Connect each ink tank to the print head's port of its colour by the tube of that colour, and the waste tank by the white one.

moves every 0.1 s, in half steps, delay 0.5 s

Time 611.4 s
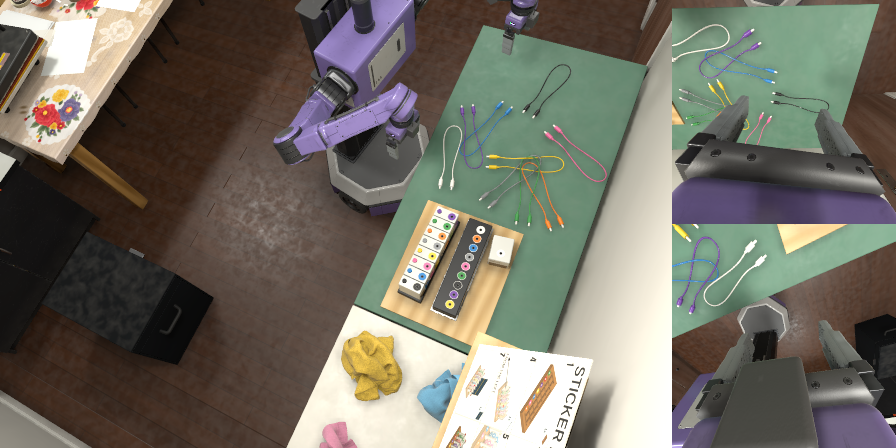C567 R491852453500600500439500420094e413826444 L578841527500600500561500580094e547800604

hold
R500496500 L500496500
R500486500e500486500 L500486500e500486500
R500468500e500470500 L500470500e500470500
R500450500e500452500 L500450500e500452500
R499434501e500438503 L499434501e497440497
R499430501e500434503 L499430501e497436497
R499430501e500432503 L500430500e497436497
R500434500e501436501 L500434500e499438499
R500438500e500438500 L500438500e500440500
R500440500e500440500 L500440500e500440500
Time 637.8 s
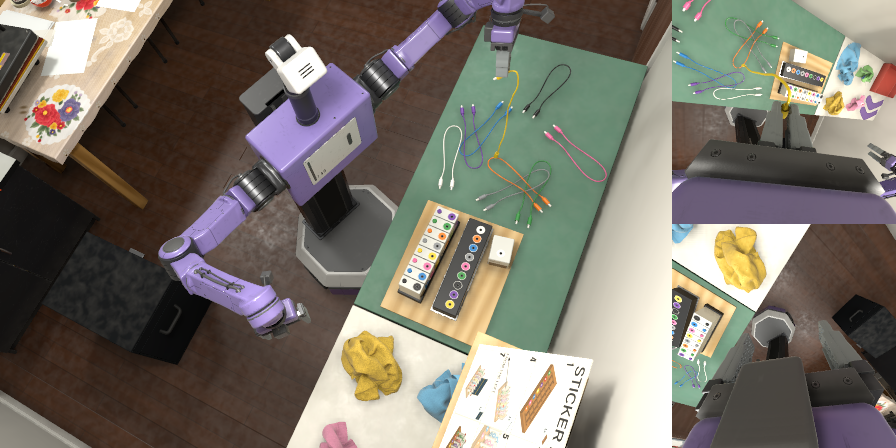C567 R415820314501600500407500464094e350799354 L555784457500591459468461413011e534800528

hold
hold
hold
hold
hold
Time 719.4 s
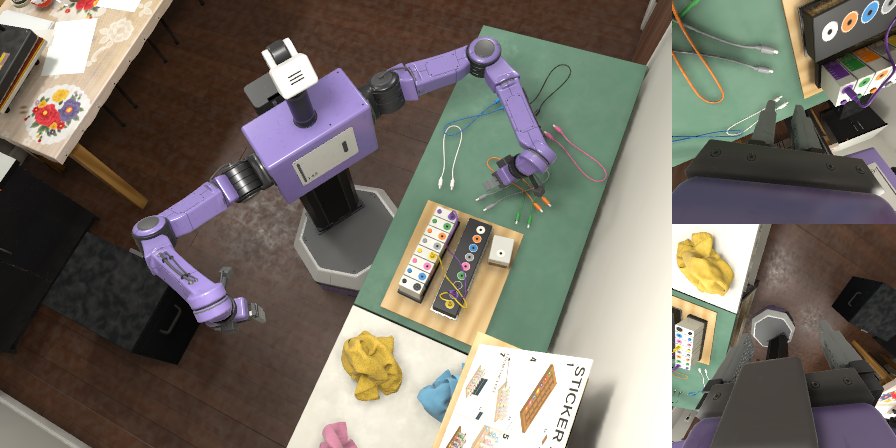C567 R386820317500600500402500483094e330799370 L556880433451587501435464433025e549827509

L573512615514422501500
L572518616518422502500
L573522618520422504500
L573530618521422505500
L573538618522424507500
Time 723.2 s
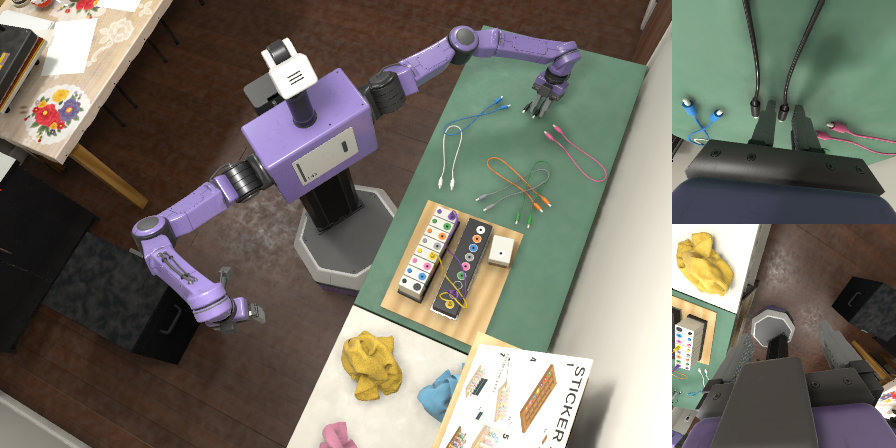C567 R386820317500600500402500483094e330799370 L603913506473590467577500436025e538840526

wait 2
L499472499
L497440500
L489394497
L476360498
L459340497
L445332496
L434332496
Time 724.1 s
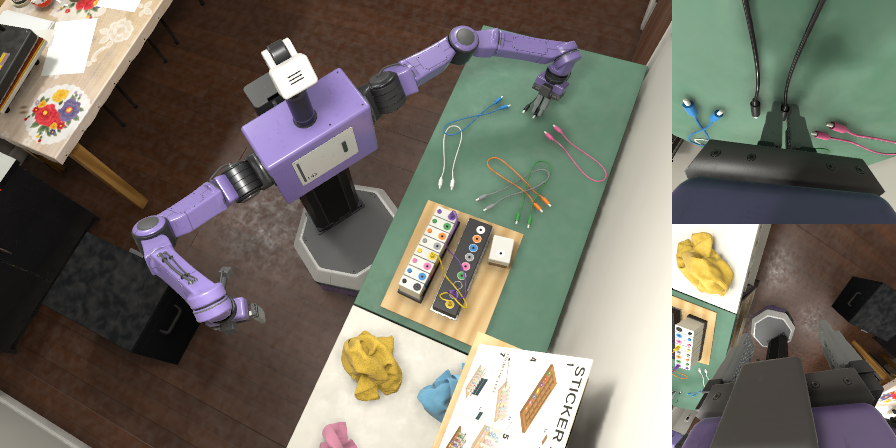C567 R387820317500600500402500483094e330799370 L604910506473591467577500436011e537839527

L425334493
L418336491
L414340487
Re500500500 L410342482e450446535
L406346475500502500500e449428530
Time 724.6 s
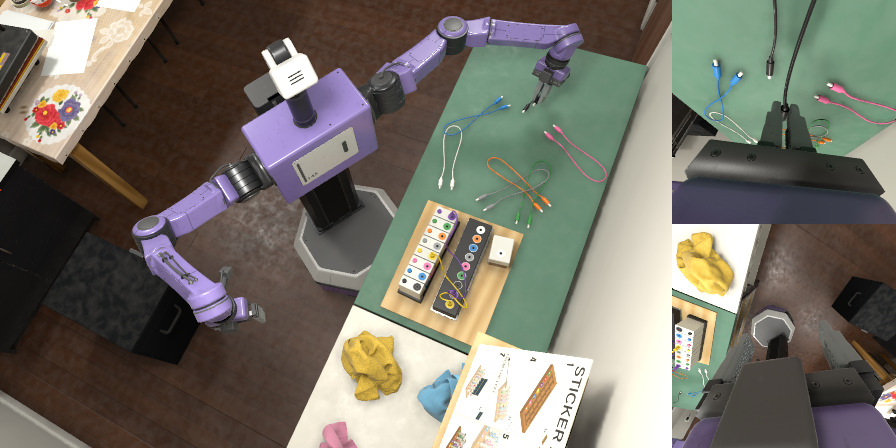C567 R386820317500600500402500483094e330799370 L597883506474591467577499437011e528835537

L404350466500508497500e448418526
L401358455502518490500e448414521
L402368446502534482500e453420514
L406382440504548472500e457432510
L411396433501558466500
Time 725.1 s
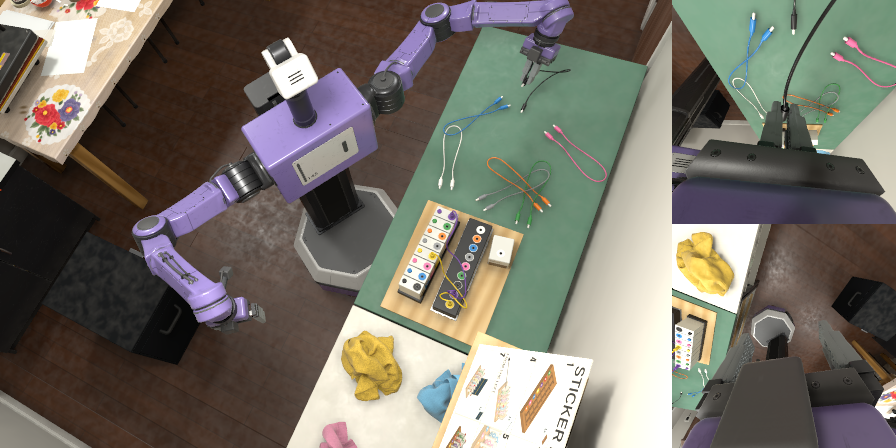C567 R386820317500600500402500483094e330799370 L582854504474591467577499437011e519827545

L412410426497564462500
L416422417494566462500
L416434412492568461500
L419444403487570463500
L419452398486570464500
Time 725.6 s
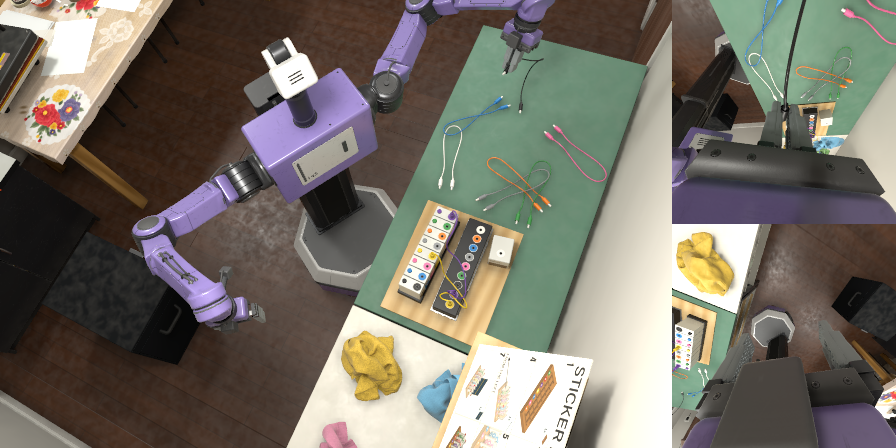C567 R386820317500600500402500483094e330799370 L566832496479594473566493425011e510814548

L421460391483570467500e585544460
L421468388481570468500e604552442
L424474385480572469500e619554420
L424480382479572471500e616544407
L424484379480572472500e610534398
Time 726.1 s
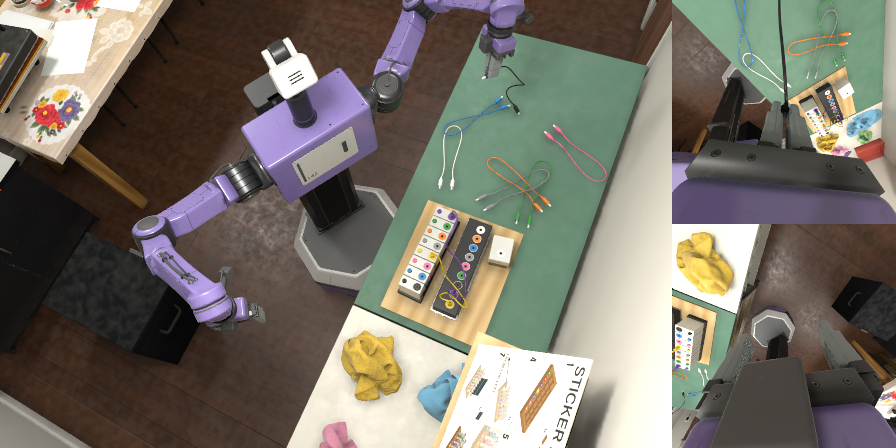C567 R386820317500600500402500483094e330799370 L551818480492597476526478406011e513814546

L426488378478572474500e595518396
L424492377477572475500e578506404
L429498375477572475500
L434508373475572476500
L440518370475574476500
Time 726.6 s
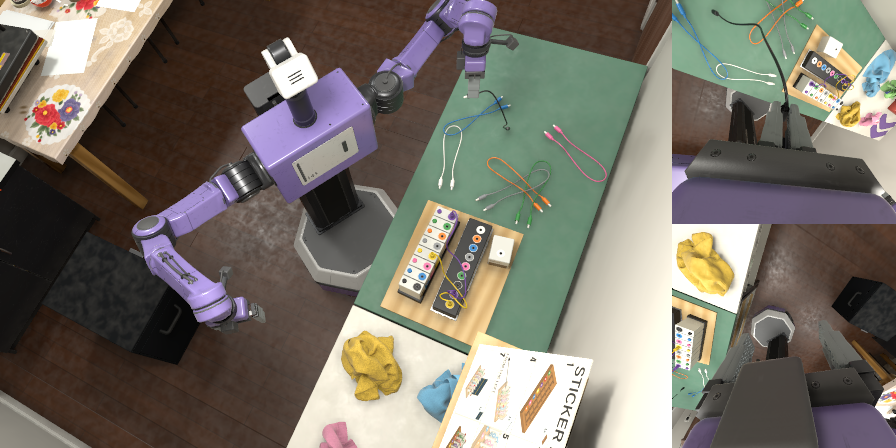C567 R386820317500600500402500483094e330799370 L537813459499594467478467408011e533822533

L453534369475574479500
L464548370474574481500
L481562373472572482500
L495574377470572482500
L509584383468570480500
